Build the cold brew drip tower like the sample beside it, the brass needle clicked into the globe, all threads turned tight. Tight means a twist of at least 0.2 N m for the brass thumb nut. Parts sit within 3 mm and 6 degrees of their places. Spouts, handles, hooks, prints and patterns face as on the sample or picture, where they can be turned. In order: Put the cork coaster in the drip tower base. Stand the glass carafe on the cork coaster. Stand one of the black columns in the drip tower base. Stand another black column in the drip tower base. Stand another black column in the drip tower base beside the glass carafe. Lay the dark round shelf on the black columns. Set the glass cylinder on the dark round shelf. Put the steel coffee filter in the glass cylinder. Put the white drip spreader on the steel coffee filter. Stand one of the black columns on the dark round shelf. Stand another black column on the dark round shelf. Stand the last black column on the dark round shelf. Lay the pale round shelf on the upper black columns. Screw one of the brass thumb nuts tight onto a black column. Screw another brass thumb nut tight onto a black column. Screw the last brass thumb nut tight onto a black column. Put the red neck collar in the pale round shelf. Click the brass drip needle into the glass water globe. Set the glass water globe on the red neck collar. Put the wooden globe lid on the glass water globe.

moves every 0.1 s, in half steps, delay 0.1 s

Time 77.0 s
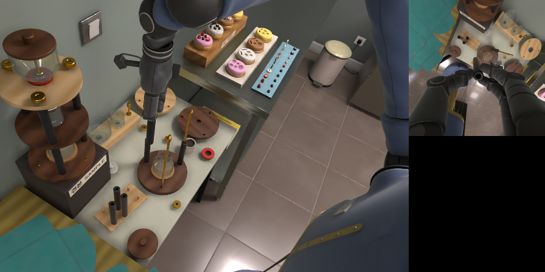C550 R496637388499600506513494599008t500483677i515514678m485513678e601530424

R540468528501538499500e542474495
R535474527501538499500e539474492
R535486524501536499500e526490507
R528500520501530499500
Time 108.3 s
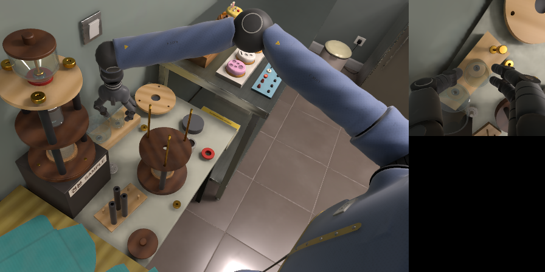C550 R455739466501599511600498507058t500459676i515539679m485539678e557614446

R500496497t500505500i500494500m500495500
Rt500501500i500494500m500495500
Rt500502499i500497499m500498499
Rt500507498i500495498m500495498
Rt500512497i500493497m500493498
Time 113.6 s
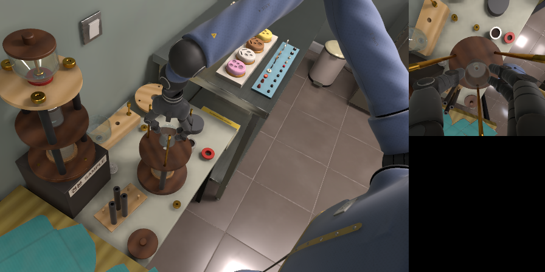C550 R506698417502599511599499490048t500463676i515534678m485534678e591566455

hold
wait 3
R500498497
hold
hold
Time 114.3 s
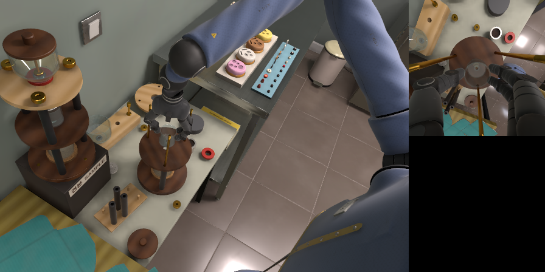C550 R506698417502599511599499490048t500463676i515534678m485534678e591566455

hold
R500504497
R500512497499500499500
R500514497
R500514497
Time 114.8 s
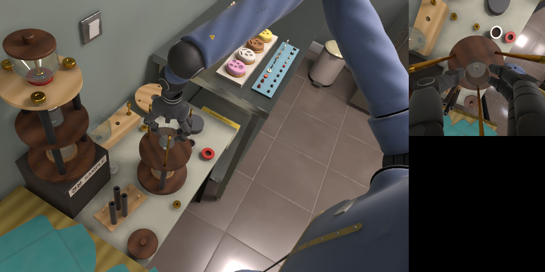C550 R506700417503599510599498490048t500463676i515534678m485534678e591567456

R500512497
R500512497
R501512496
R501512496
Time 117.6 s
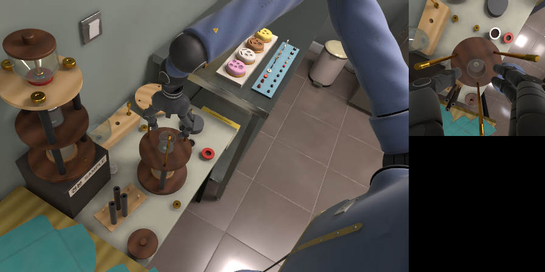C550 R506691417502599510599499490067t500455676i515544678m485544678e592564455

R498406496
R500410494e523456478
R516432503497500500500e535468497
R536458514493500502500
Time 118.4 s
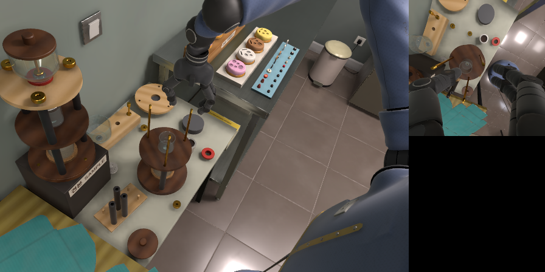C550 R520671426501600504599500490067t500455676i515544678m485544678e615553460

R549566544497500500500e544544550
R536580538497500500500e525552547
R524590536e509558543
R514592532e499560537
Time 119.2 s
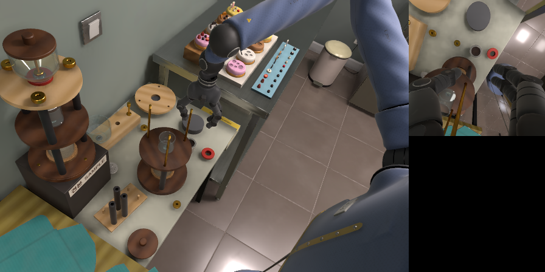C550 R532712444501600501599499490067t500455676i515544678m485544678e623578479

R497596519e480562522
R498596520e480570522
R498588514e489590530
R498576509e497586530
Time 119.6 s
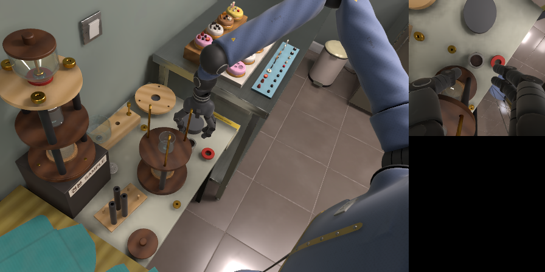C550 R531733448501600501600499490067t500455676i515544678m485544678e618594484

R500558503
R501536499
R500516497
hold
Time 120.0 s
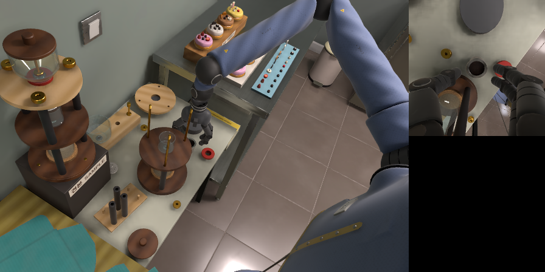C550 R531743449500600501599500490067t500455676i515544678m485544678e617602486

hold
hold
hold
R500512497500502500500
R498528496499502501500
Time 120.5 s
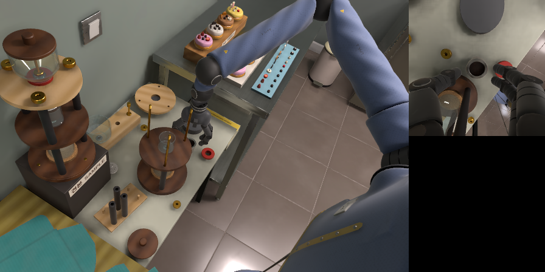C550 R531744449500600501599500489067t500455676i515544678m485544678e616603486

R500534497
R501530499
R500516497
hold
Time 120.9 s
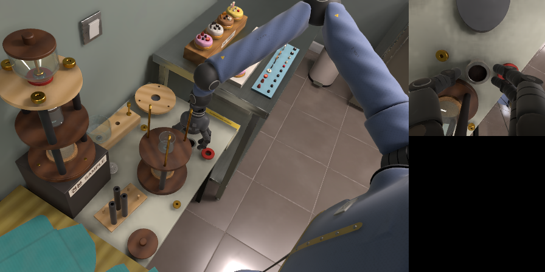C550 R531751449500600500599500489067t500455676i515544678m485544678e615608487

hold
Rt500504500i500496500m500496500
Rt500505500i500495500m500495500
Rt500505500i500495500
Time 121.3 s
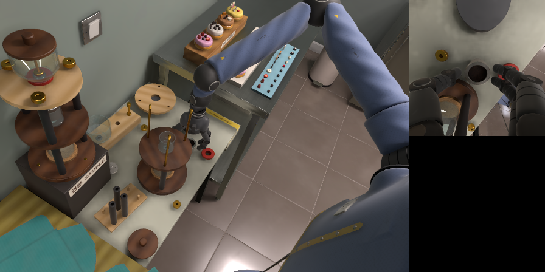C550 R531751449499600500599501489061t500457676i515541678m485541678e615608487

Rt500505500i500495500m500495500
Rt500505500i500495500m500495500
Rt500505500i500495500
Rt500505500i500495500m500496500
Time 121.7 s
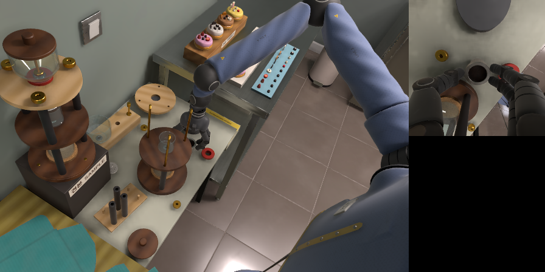C550 R531751449499600500599501489052t500462676i515536678m485537678e615608487

Rt500501500i500499500m500499500
Rt500504499i500497499m500497500
Rt500508498i500494498m500494499
R500498497t500510497i500492498m500492498
hold
Rt500510498i500492499
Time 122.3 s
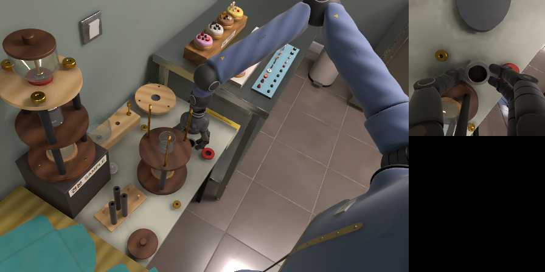C550 R531751449499600500599501489049t500464676i515535678m485535678e615608487

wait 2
R501480499
R501460499e508476497
R503436497e515460495
R503416497e521454495
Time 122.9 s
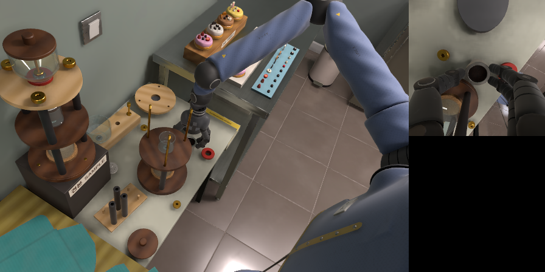C550 R531746449499600500599501489049t500464676i515535678m485535678e618602486

R506404500e525450493
R506398500e531444493
R507394501500500497500e531444490
R506396500e529446489
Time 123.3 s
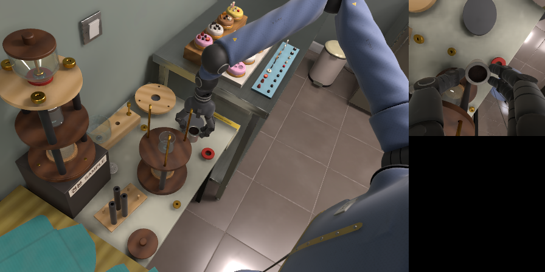C550 R532727449499600500599501489049t500464676i515535678m485535678e623593485

R504396498e530446487
R506394497e529446486
R503394494e525448482
R498396490e519450479
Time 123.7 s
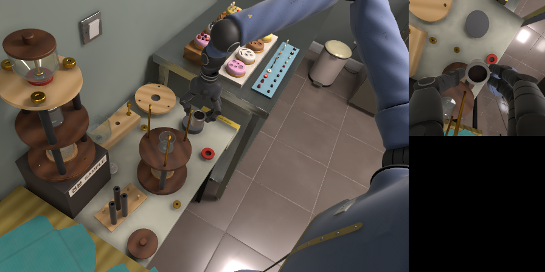C550 R534704450500600500599500489049t500464676i515535678m485535678e630580482

R494396486e510452477
R489396482e504450474
R482400475e497450470
R476404470e489436455
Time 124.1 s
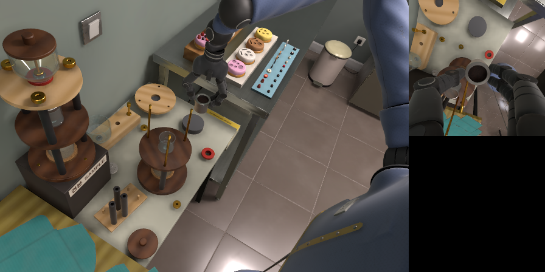C550 R532681447500600500599500489049t500464676i515535678m485535678e634567477

R468408461e480424442
R462414452e472438445
R455426446e459460453
R446446440e447474457
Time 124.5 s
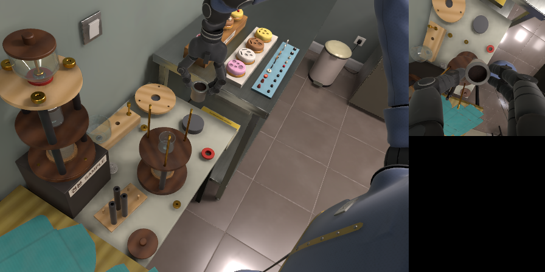C550 R526661439500600500599500489049t500464676i515535678m485535678e630552465

R439480434e432490465
R440516429499500499500e424508474
R449550437
R461572451
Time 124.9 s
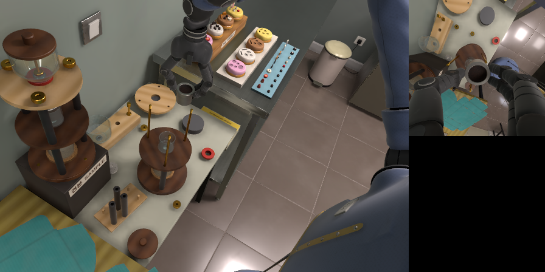C550 R511658424502600500599498489049t500464676i515535678m485535678e611550456

R476582467
R486584479
R494582489e467546516
R498574493
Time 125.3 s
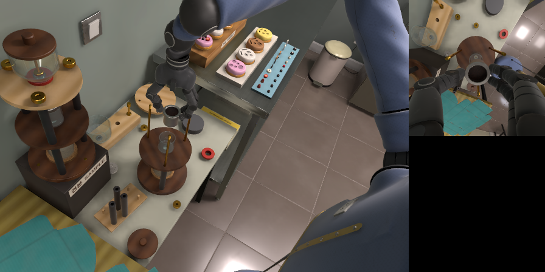C550 R506675418502600500599498489049t500464676i515535678m485535678e603558458

R501554496
R503536497
R503516497
hold
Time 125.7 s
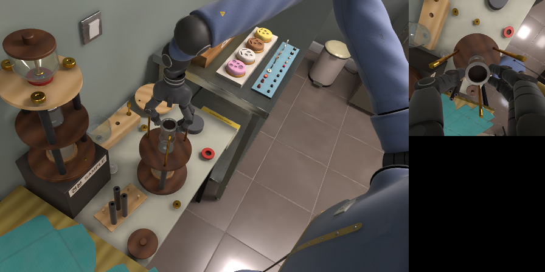C550 R506688417501600500599499489049t500464676i515535678m485535678e599565460

R500496497
hold
hold
R500502497503500503500
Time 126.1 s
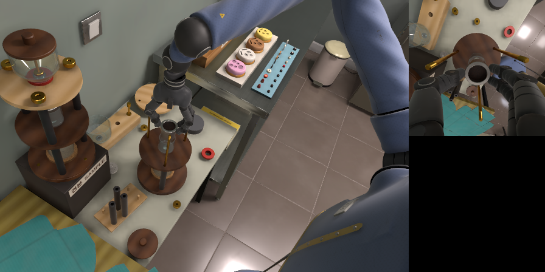C550 R506689417501600500599499489049t500464676i515535678m485535678e599566461

R500508497506500505500
R500510497
R501512496503498503500
R501512496
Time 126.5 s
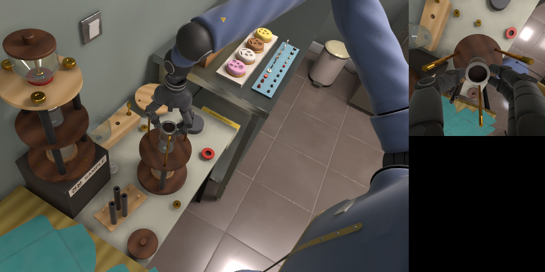C550 R506692417498600503599502490049t500464676i515535678m485535678e599567461

R500512497
R500512497
R500512497
R500506497
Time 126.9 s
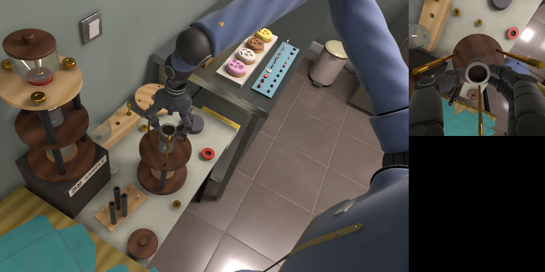C550 R506695417498600503599502490049t500464676i515535678m485535678e598569462

hold
hold
R500506497
R500514497
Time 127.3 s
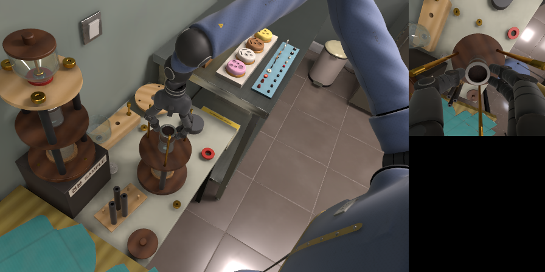C550 R506696417498600503599502490049t500464676i515535678m485535678e598569462

R500518497
R501516499
R503516497e493510502
R501514496e494508500
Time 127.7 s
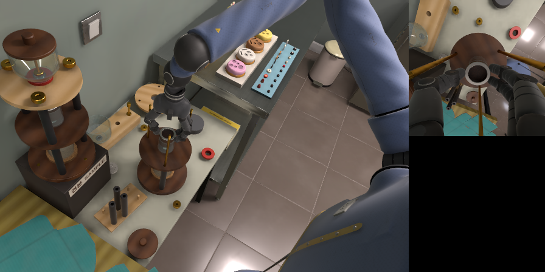C550 R506700418498600503599502490049t500464676i515535678m485535678e596572463

hold
hold
hold
hold
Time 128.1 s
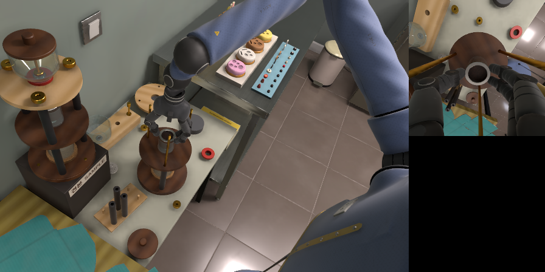C550 R506702417498600503599502490049t500464676i515535678m485535678e596572462

R500498497t500505499i500496499m500496500
Rt500499500i500499500m500499500
Rt500499500i500502500m500501500
Rt500498500i500503500m500503500
Rt500497500i500504500m500504500
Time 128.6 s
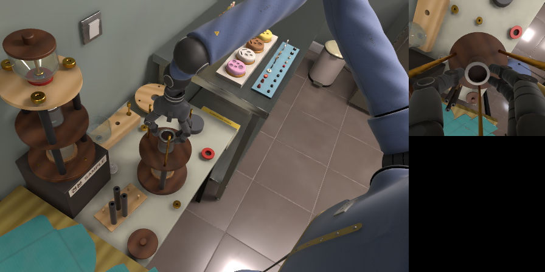C550 R506702417498600503599502490052t500462677i515536678m485536678e596572462

Rt500495500i500506500m500506500
Rm500503500
Ri500503500m500502500
hold
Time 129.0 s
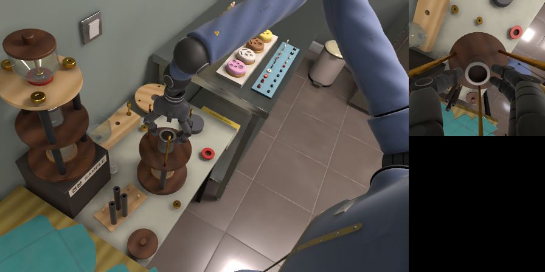C550 R506702417498600503599502490062t500457677i515542678m485541678e596572462

hold
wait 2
R501480499
R501460499
R501436496
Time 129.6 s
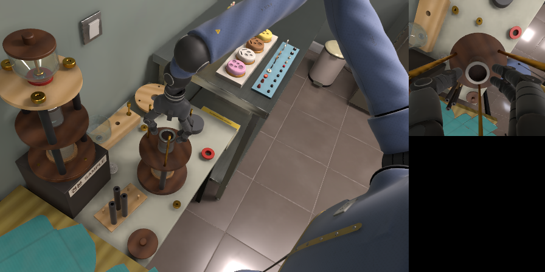C550 R506699418498600503599502490062t500457677i515542678m485541678e596571462

R500420494
R498410496e522454482
R499408499e524452479
R499406507499502499500e526456483
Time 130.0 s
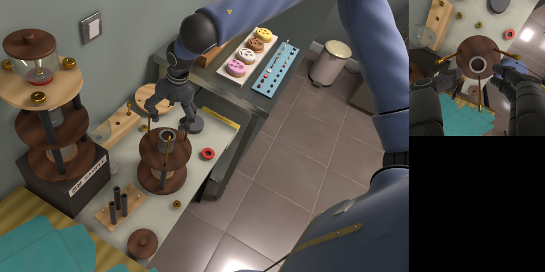C550 R506679418498600503599503490062t500457677i515542678m485541678e603560458

R495408520e526462486
R487420545497502500500e522474490
R476440565496502499500
R459466576494504497500
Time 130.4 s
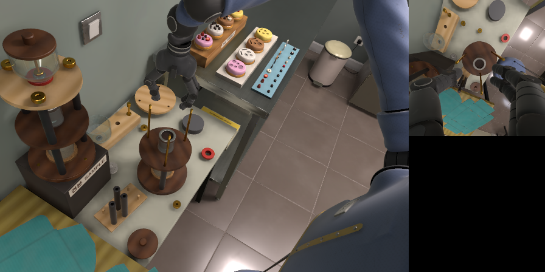C550 R503662427498600500599502488062t500457677i515542678m485541678e609553456

R441492574494504500500
R431524559497504500500
R429546543497502500500e434540492
R429562528497502500500
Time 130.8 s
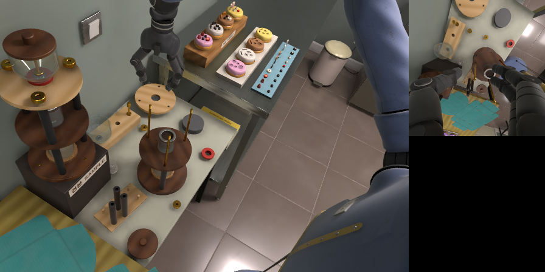C550 R488666442499600495599500486062t500457677i515542678m485541678e598559455

R433572515499502501500
R439582502499502501500
R444584493497504503500
R449588481496504502500
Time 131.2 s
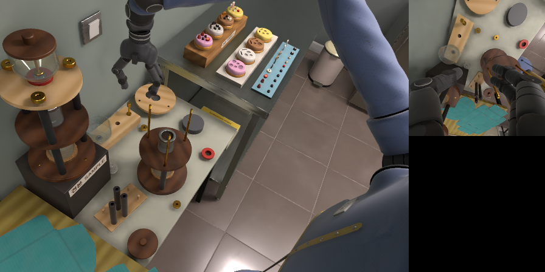C550 R474683444499600492599499483062t500457677i515542678m485541678e584572454

R456590471494504503500
R461590462493504502500
R467588459493506502500e459570501
R471588452493506502500
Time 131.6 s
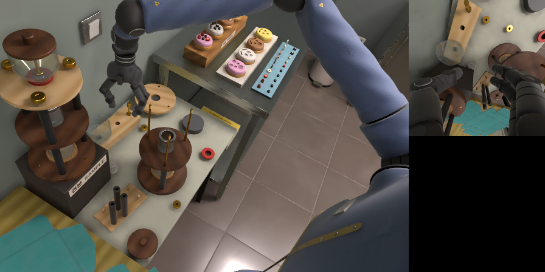C550 R466701438499599487598498481062t500457677i515542678m485541678e576583454

R475586450492504503500
R477586447492504503500
R480586447490506502500
R480586447490506502500
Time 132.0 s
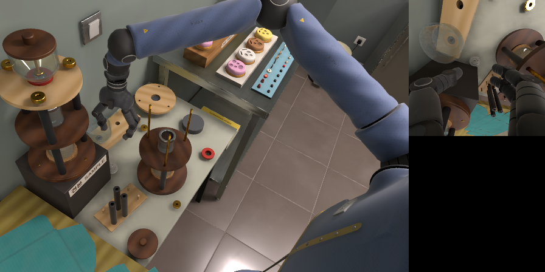C550 R460720428498598481597498477062t500457677i515542678m485541678e569598454

R480584450493506502500
R485580460494504503500
R492574474496502502500
R496556486
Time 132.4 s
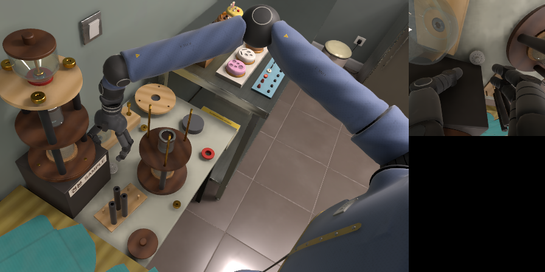C550 R456741418497597475596497474062t500457677i515542678m485541678e563617454

R498536493e490526493
R501516496
R501504496499500501500
hold
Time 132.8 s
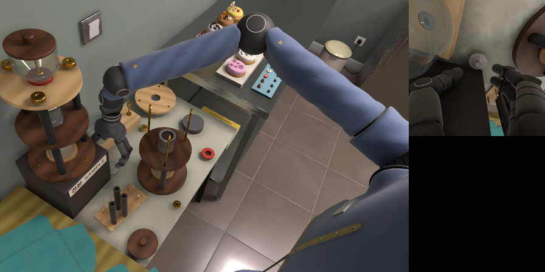C550 R456747417496597475596497474062t500457677i515542678m485541678e561620453

hold
R500500497t500504500i500496500m500496500
R501504496t500512500i500488500m500488500
R503508497t500512500i500488500
